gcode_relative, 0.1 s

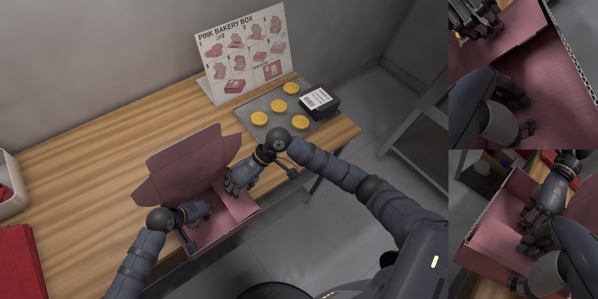R 475 -97 884, 0 9 -100, 3 100 9, 35, tips 15 21 125, 22 70 126, 4 73 125, -13 72 121, -27 76 109. L 484 61 817, 1 -1 -100, -19 98 -1, 21, tips 15 -31 123, 21 -66 125, 4 -68 125, -12 -69 121, -27 -71 109. Base. Camera 189 154 1728, 45 -29 -84, -54 -84 0

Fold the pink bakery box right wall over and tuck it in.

T1 G91 G1 X3.8 Y-0.9 Z-7.9 A0.2 B-0.4 C-0.1 S27.1
T1 M100 (thumb) 0.1 2.7 0.0
T1 M100 (index) -0.9 -3.9 0.0
T1 M100 (middle) 0.1 -2.7 -0.2
T1 M100 (ring) 0.0 -1.8 0.0
T1 M100 (little) 0.0 -1.4 0.0
T2 G91 G1 X0.0 Y0.0 Z0.0 A0.0 B0.0 C0.0 S27.4
